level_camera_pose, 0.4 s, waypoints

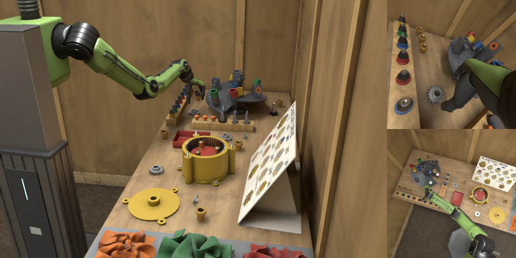R -4 696 1781, 0 100 -1, 80 1 60, 47, tips 15 4 125, 15 89 126, 7 43 74, -10 40 66. Base. Camera 782, -1 44 90, 100 2 0
R499674695500600499580501560047t500500500i500500500m500500500r500500500 B500500500

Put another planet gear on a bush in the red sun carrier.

R497693696498600502579500562047m500499500
